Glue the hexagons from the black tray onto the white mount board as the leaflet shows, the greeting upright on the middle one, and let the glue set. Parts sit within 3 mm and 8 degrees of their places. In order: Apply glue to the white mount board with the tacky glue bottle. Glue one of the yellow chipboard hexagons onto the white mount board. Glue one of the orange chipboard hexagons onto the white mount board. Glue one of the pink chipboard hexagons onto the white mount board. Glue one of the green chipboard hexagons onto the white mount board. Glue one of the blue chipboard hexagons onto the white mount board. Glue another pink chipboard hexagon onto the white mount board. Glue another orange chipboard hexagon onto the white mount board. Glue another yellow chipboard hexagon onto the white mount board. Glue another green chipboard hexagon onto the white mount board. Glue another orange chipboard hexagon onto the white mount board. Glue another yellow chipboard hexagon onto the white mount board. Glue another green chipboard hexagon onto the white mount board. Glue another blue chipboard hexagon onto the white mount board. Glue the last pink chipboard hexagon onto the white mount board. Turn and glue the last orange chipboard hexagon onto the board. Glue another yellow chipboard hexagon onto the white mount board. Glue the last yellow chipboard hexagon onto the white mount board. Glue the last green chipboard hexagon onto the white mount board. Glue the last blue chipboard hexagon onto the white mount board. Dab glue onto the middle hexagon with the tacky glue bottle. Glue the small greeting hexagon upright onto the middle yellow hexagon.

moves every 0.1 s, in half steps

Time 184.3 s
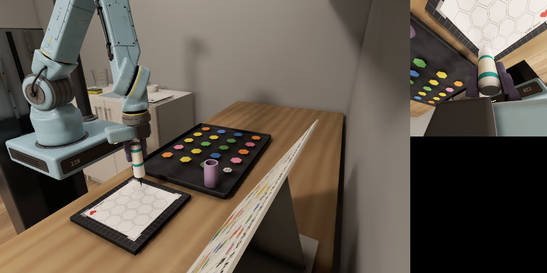C523 R456576392500600500414500448028e429457429

R548500475
R536510479
R515514490
hold
R503502501
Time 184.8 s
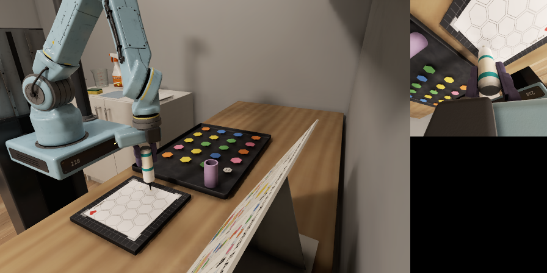C523 R463578388500600500414500448028e434461428

R504490500
R512484493
R532490483
R548500475
R536510479
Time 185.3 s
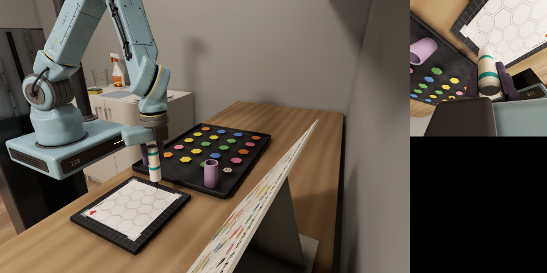C523 R469576385500600500414500448028e436463427

R515514490
hold
hold
R500492496
R500484487
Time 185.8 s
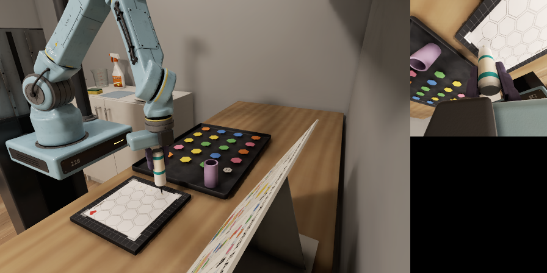C523 R471577383500600500414500448028e438465426

R501488463
R500500445
R500510457
R500512482
R501510497
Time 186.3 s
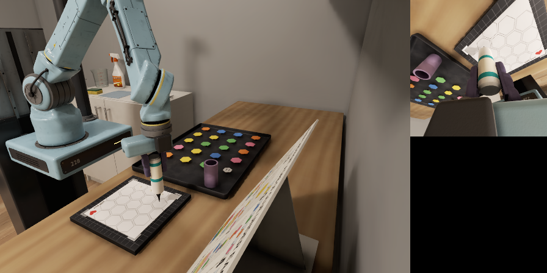C523 R471577374500600500414500448028e439467421

R500502500
R496490505
R487484509
R468490517
R454500524
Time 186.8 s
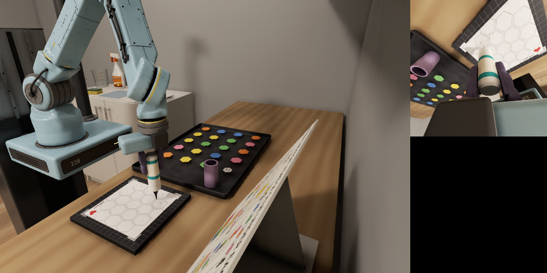C523 R469576376500600500414500448028e436464422

R465508519
R484512508
R496510502
R498502501
R495490503
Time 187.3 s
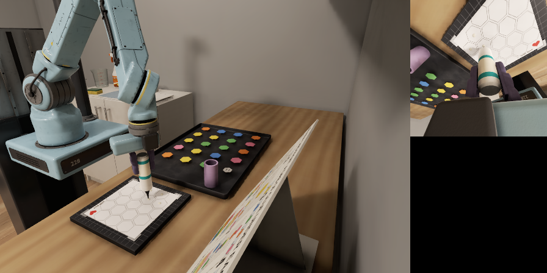C523 R463578379500600500414500448028e434463422

R486484508
R466490518
R454500524
R465508519
R486512508
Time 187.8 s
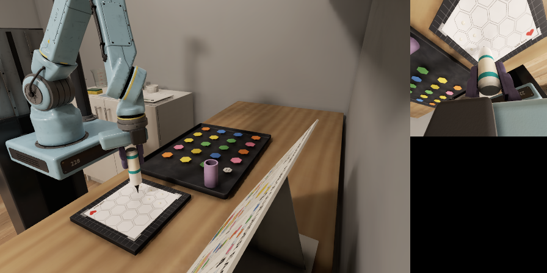C523 R455576383500600500414501448028e430459423

hold
R498502501
R495492503
R487484509
R467488520
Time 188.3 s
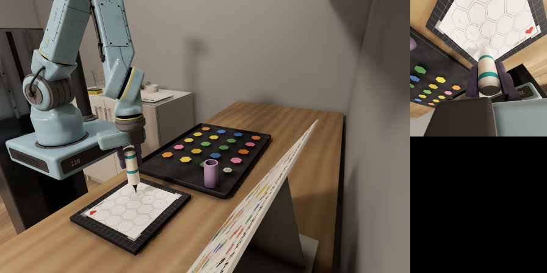C523 R453576384500600500414500448028e428457424

R454500524
R464508517
R486512508
R496510502
hold
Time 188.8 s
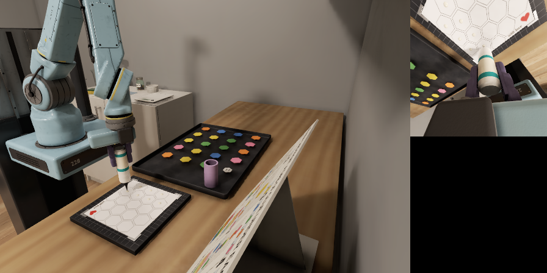C523 R447577388500600500415500448028e425456423

hold
hold
R501488502
R499476503e493490524
R489468513e482482530
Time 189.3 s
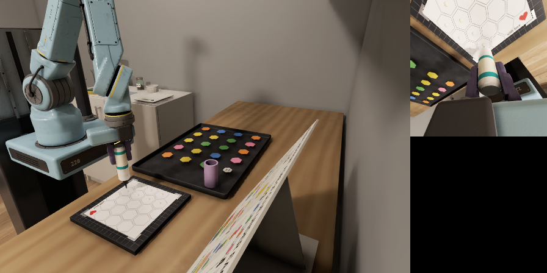C523 R446575388500600500414500448028e424454426

R476470527e466474529
R454476545e452468530
R439482560e443466533
R436494563e447472528
R443502555e460480519
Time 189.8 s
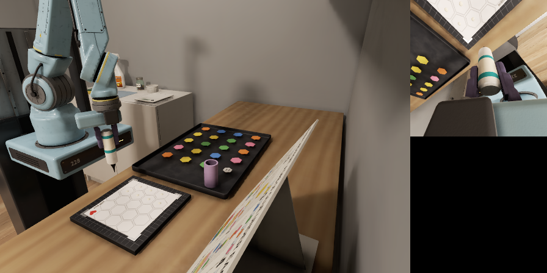C523 R436569399501600500414501448028e412447434

R466502534e479490511
R490500512501500502500e493496504
hold
hold
hold
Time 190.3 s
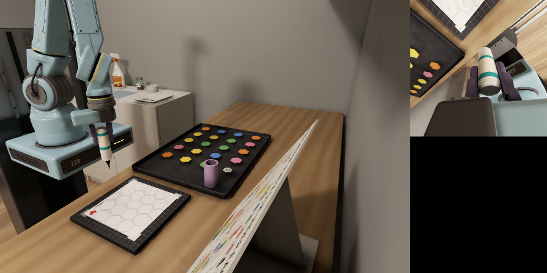C523 R430570405500600500414500448028e409445435

R507498483
R514496463
R522498443
R525500432
R527504431
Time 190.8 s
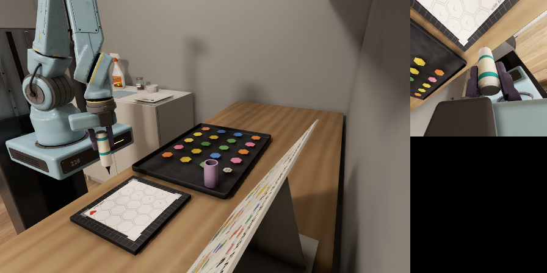C523 R434569394500600501414500448028e413448430

R525506437
R519512454
R513514468
R506510486
hold
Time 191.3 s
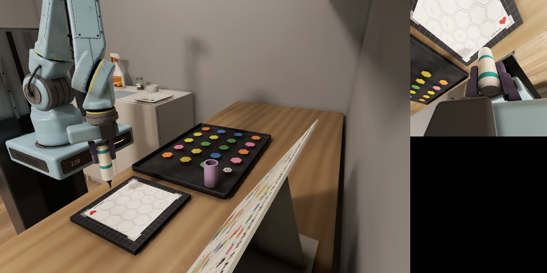C523 R438572383500600501415500448028e419452423

hold
R500500500
hold
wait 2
R501514502
R501526502498500501500
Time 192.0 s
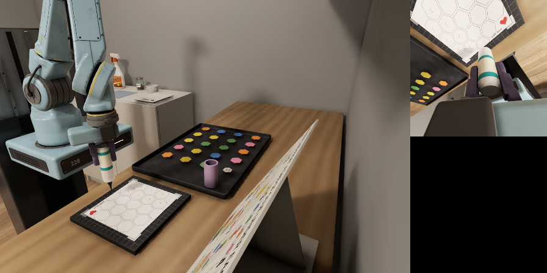C523 R438574383500600501414500448028e420453422

R500526500
R498516501
R498508501
R502502499
R505492497
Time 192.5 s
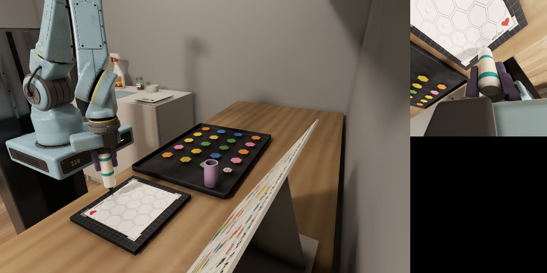C523 R439577383499600500414499448028e423455420

R512484493
R532488483
R548500475
R537510480
R514514492
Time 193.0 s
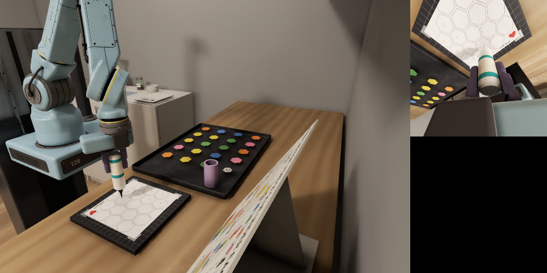C523 R447577379499600500414499448028e427457420

hold
R502502499
R505492497
R512484493
R532490483
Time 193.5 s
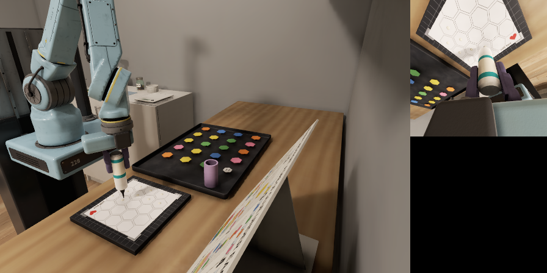C523 R449575377499600500414499448028e427458420

R548500475
R536510479
R513512491
R502508499
R502502499
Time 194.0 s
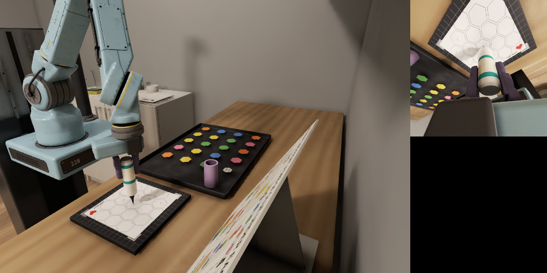C523 R455578374499600500414499448028e432462418

R505492497
R512484493
R533490485
R548500475
R536512479
